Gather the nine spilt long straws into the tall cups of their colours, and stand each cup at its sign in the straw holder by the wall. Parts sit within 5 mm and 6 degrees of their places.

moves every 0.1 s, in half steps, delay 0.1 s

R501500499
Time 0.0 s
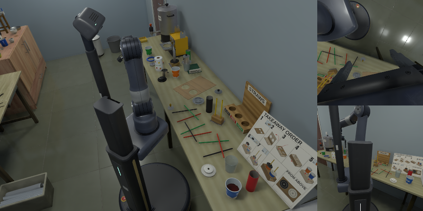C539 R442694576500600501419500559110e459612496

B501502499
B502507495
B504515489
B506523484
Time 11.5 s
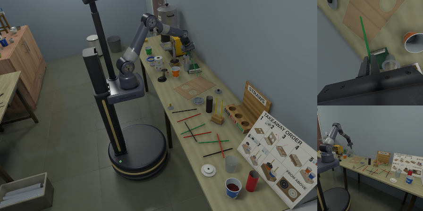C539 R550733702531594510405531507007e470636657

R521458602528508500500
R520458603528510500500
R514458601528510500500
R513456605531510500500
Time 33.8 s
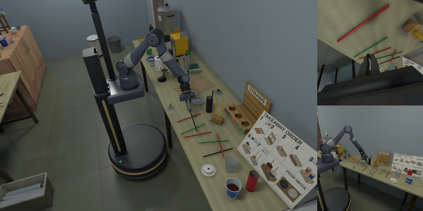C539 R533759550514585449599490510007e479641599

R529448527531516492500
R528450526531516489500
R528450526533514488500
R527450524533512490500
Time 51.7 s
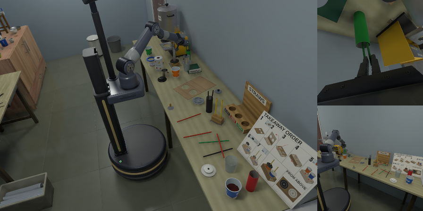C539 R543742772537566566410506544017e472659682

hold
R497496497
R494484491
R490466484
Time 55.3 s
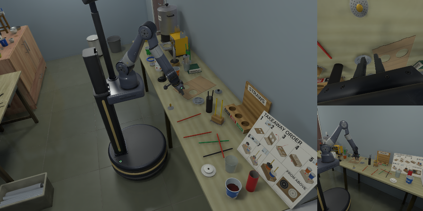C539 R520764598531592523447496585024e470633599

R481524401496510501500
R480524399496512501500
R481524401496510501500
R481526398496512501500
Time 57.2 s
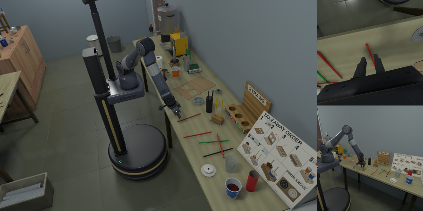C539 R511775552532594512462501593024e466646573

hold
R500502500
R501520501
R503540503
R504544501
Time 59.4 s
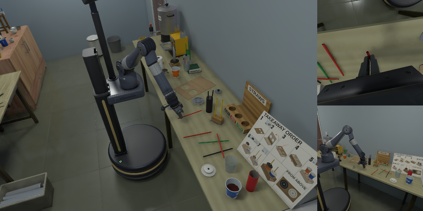C539 R516771545526596504454509589006e467644575

R528440442473480515500
R526444444472480517500
R526446447472480517500
R526446447472480517500
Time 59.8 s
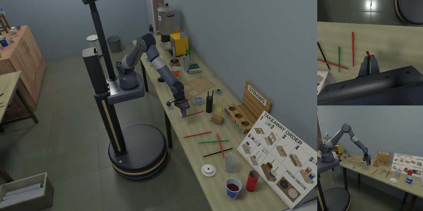C539 R522758532515598486440520577006e468642580

R529444447469480517500
R530446448469480517500
R530446448472482517500
R529446449473482518500
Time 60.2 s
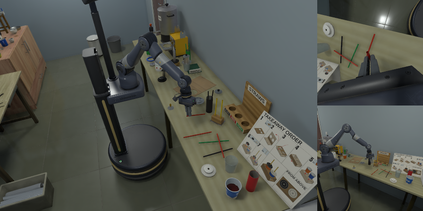C539 R528746521506594466427527562006e471642582

R530446451470482518500
R532448452470482518500
R530448454472482517500
R532446455472480517500
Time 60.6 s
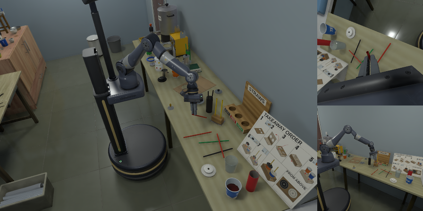C539 R535734510500585447416528545006e475645584

R532446455470482518500
R533448457470482518500
R534448458471482519500
R533448459473482518500
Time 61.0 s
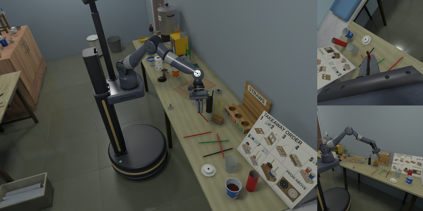C539 R543722500497571429407523527006e479650584

R533450459472482517500
R533448459470482518500
R534450461471482519500
R533450462473482518500
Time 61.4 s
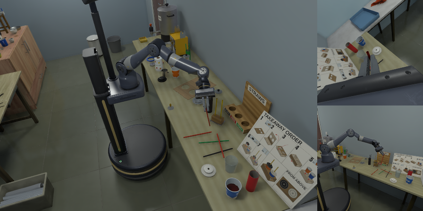C539 R551711491499553415401513510006e483655583

R530454465473484515500
R527460471476484515500
R523466478480488514500
R514476483486492508500
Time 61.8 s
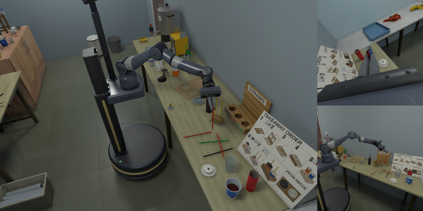C539 R557702484503537407400502498006e486661582

R506486492491494503500
R500494497
hold
hold
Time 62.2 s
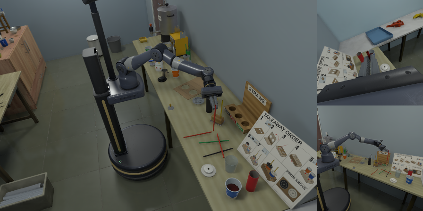C539 R558701483505534406400500495006e486661581

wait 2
B500499500
B500498500
B500498500
B501497500
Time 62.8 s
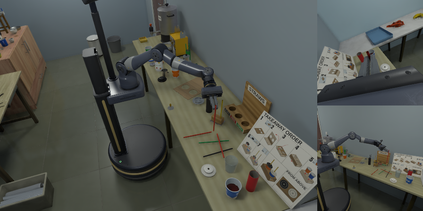C539 R558701482505534406400500495006e486661581

B501496500
B501496500
B501496501
B501495501
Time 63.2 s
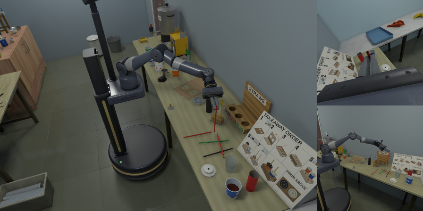C539 R559701481505534406400500495006e487661579

B501494500
B501493500
B501493500
B501492500
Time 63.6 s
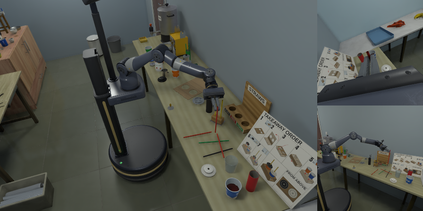C539 R561701479505534406400500495006e488661577

B502492501
B502492501
B502491500
B501491500
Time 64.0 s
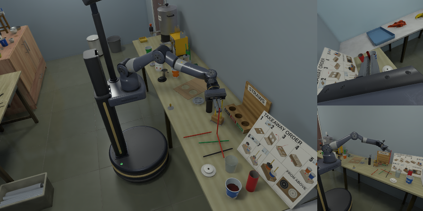C539 R563701476505534406400500495006e490661573

B501491501
B502490501
B502490500
B502490500
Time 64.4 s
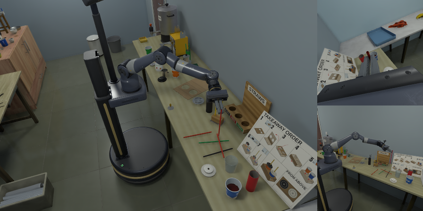C539 R565701472505534406400500495006e492661569

B502489501
B502489501
B502489501
B502490500
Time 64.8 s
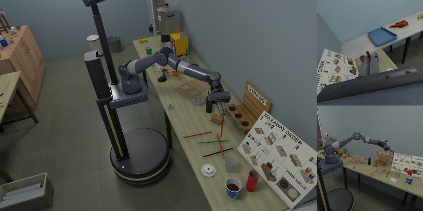C539 R567701468505534406400500495006e494661565

B502490500
B502489501
B502489501
B502490500
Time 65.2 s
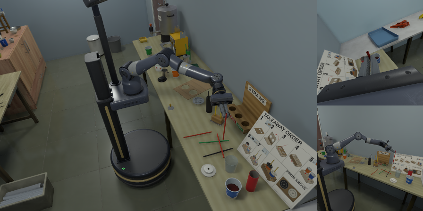C539 R569701464505534406400500494006e496661561

B502490500
B502490501
B502490501
B501491500
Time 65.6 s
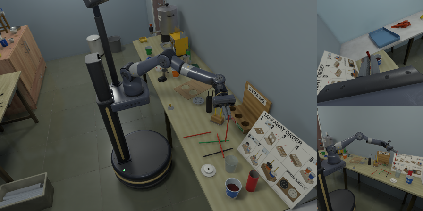C539 R572701460506534406400500494006e498661557

B501491500
B502492501
B502492501
B501492500
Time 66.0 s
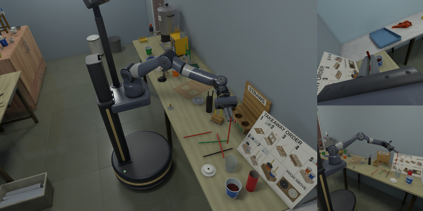C539 R573701457506534406400500494006e500661554

B501493500
B501493500
B501494501
B501494501
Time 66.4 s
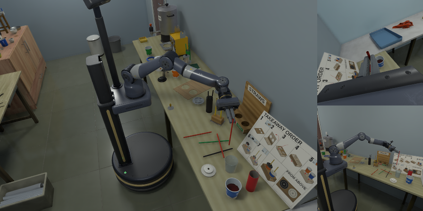C539 R575701454506534406400500494006e501661551

B501495500
B501496500
B501496500
B501497500
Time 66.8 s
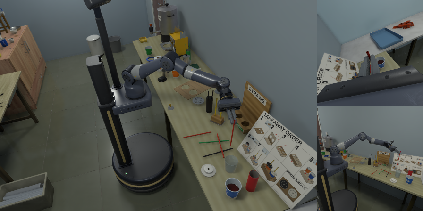C539 R576701452506534406400500494006e502661549

B500498500
B500498500
hold
hold
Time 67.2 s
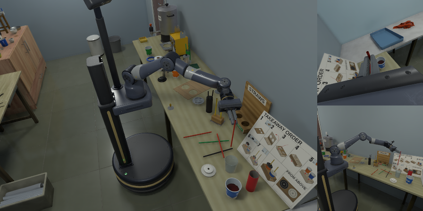C539 R576701451506534406400500494006e503661549

hold
B500499500
B500498500
B501498500
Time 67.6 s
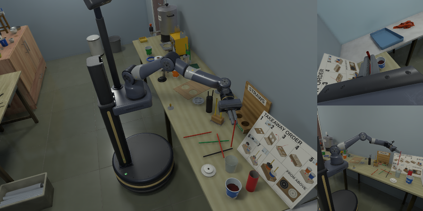C539 R576701451506534406400500494006e503661548

B501497501
B501496501
B501496500
B501495500
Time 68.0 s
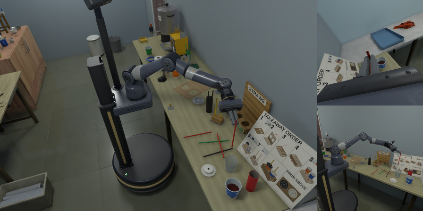C539 R577701450506534406400500494006e504661547

B501494500
B501494500
B501494500
B501493501
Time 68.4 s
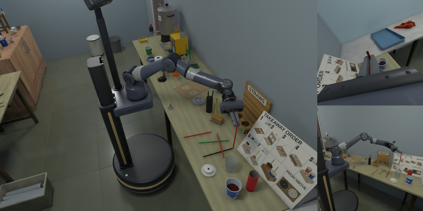C539 R579701448506534406400500494006e505661545

B501492501
B501492500
B502492500
B502491501
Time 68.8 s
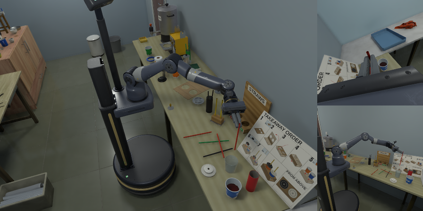C539 R580701445506534406400500494006e506661542

B502491501
B502490500
B502490500
B501490501
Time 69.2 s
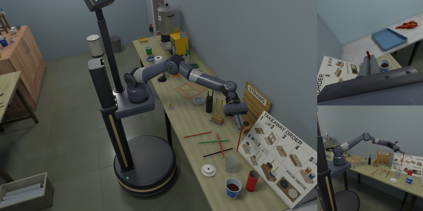C539 R582701441506534406400500493006e509661538

B501490501
B502490500
B502490500
B502489501
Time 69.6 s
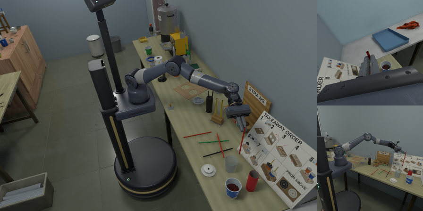C539 R584701437506534406400500493006e510661534

B502489501
B502489500
B502490500
B502490501
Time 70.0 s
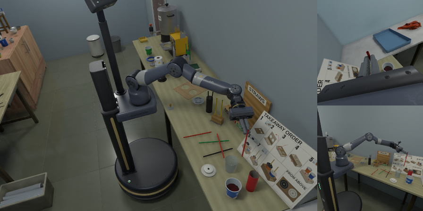C539 R587701433506534406400500493006e513661530

B502490501
B502490501
B502490500
B502490500
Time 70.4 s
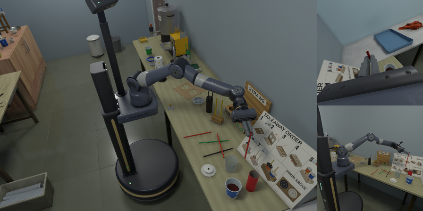C539 R589701430507534406400500493006e515661526

B502491501
B501491501
B501492500
B501492500
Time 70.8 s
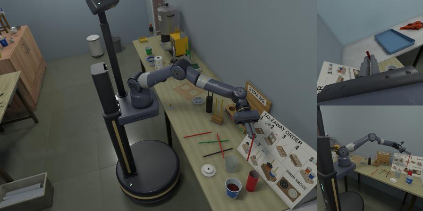C539 R591701426507534406400500493006e517661522

B502492501
B502493501
B501494500
B501494500
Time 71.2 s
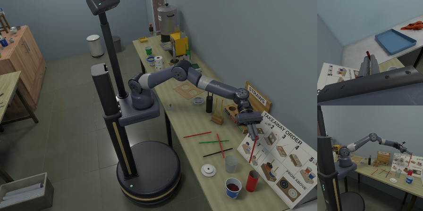C539 R593701424507534406400500493006e518661520

B501494500
B501495500
B501496500
B500497500
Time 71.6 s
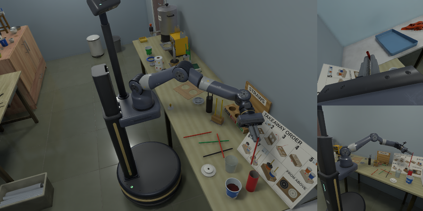C539 R594701421507534406400500493006e519661518

B500497500
hold
B501499501
hold
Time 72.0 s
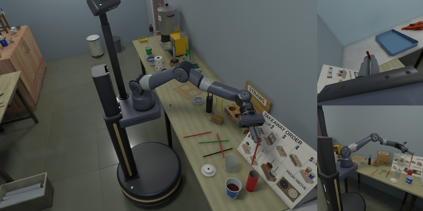C539 R595701420507534406400500493006e520661517

B501496500
B502489500
B503484501
B502487501
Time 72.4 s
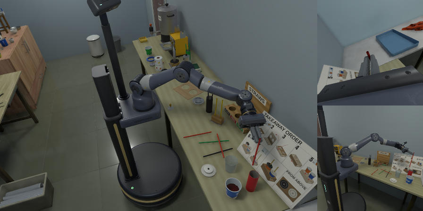C539 R596701418507534406400500492006e522661513

hold
hold
hold
hold
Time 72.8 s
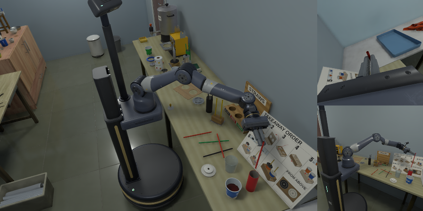C539 R598701416507534406400500492006e522661512

hold
hold
hold
R501502499499496501500
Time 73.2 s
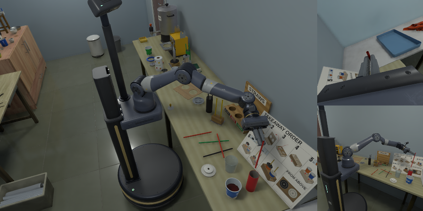C539 R598701416507534406400500492006e522661512

R506508497500490503500
R507516496501486504500
R511518494500482506500
R510516493500484506500
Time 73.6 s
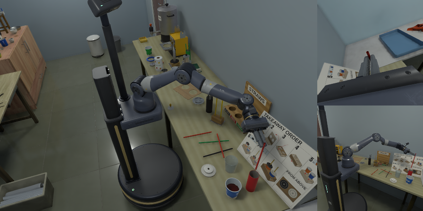C539 R600704415516534407402497482006e521661511

R504510496500490503500
R501504499499494501500
hold
hold
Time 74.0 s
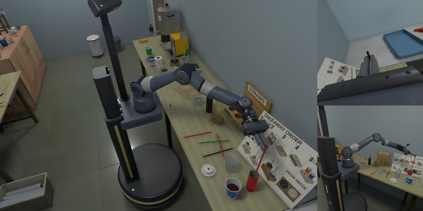C539 R601706414520534408403495477006e521661510

R497498503
hold
R499508501
R499524501
R499544501
R499558501
